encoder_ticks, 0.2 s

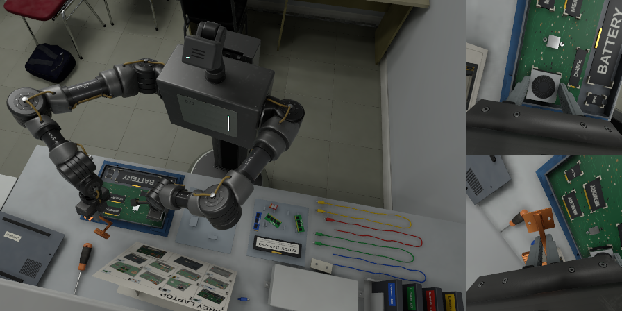R joints 109 39 -115 113 -68 -10 78, 556 -280 143, 33 -2 -94, -94 10 -33, 9. L joints 97 -10 -118 93 -43 -2 -68, 446 -131 39, 5 -32 -95, -99 -16 0, 57. Torso joints 730. Base. Camera 647 280 1239, -41 -15 -90, -35 94 0
3292,2492,738,3338,1276,1936,2940,9,3149,1934,711,3103,1553,2029,1280,57,730,0,0,2048

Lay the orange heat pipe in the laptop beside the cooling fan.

3293,2492,738,3339,1276,1936,2940,7,3147,1928,710,3101,1553,2021,1282,52,730,0,0,2048
